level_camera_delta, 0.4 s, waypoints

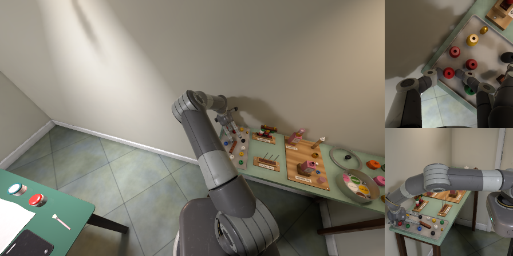R 261 866 716, 39 91 13, 30 0 -95, 27, tips 0 -26 176, 30 125 157, 0 24 178, -30 125 157. Base. Camera 895, 0 78 63, 100 0 0

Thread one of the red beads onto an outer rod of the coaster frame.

R500498499500500500482t500508498i500494505m500487496r500494505 B500500500
